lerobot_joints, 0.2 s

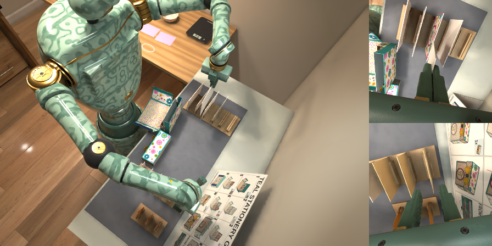R joints 94 21 -99 38 -114 101 76, 638 -269 960, -3 1 -100, 100 0 -3, 28. L joints 112 40 -97 101 136 -112 13, 484 190 1092, 4 3 -100, 99 10 4, 0. Torso joints 344. Base. Camera 667 -402 1875, -20 41 -89, 83 55 7
{"right_j1.pos": 94.1, "right_j2.pos": 20.9, "right_j3.pos": -98.9, "right_j4.pos": 38.2, "right_j5.pos": -114.1, "right_j6.pos": 100.9, "right_j7.pos": 75.6, "right_grip.pos": 26, "left_j1.pos": 112.3, "left_j2.pos": 40.1, "left_j3.pos": -96.8, "left_j4.pos": 101.4, "left_j5.pos": 136.0, "left_j6.pos": -111.7, "left_j7.pos": 13.0, "left_grip.pos": 0, "t1.pos": 343.5, "forward.pos": 0.0, "left.pos": 0.0, "turn_left.pos": 0.0}

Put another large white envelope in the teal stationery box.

{"right_j1.pos": 94.1, "right_j2.pos": 20.9, "right_j3.pos": -98.9, "right_j4.pos": 38.2, "right_j5.pos": -114.1, "right_j6.pos": 100.8, "right_j7.pos": 75.6, "right_grip.pos": 26, "left_j1.pos": 116.0, "left_j2.pos": 39.4, "left_j3.pos": -98.0, "left_j4.pos": 110.8, "left_j5.pos": 137.4, "left_j6.pos": -109.1, "left_j7.pos": 23.7, "left_grip.pos": 0, "t1.pos": 343.5, "forward.pos": -0.1, "left.pos": 0.0, "turn_left.pos": 0.0}
